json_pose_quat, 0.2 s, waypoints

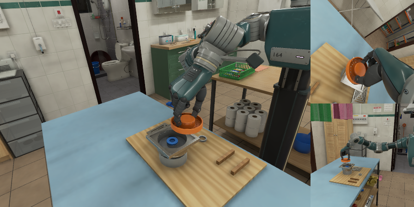R 643 6 182, 0 -16 -99, 100 0 0, 25, tips 15 19 125, 15 74 125, 6 45 64, -10 42 56, -22 41 51. Base. Camera 920 301 434, -47 -76 -45, -82 56 -9
{"arm": {"position": [0.643, 0.006, 0.182], "rotation": [0.056, 0.705, 0.705, -0.059], "gripper": 0.025, "thumb": [0.015, 0.019, 0.125], "index": [0.015, 0.074, 0.125], "middle": [0.006, 0.045, 0.064], "ring": [-0.010, 0.042, 0.056], "little": [-0.022, 0.041, 0.051]}, "base": [0.000, 0.000, 0.000]}

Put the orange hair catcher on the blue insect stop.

{"arm": {"position": [0.657, -0.027, 0.162], "rotation": [0.059, 0.704, 0.704, -0.067], "gripper": 0.011, "thumb": [0.016, 0.028, 0.123], "index": [0.016, 0.064, 0.124], "middle": [0.006, 0.045, 0.063], "ring": [-0.011, 0.044, 0.055]}}
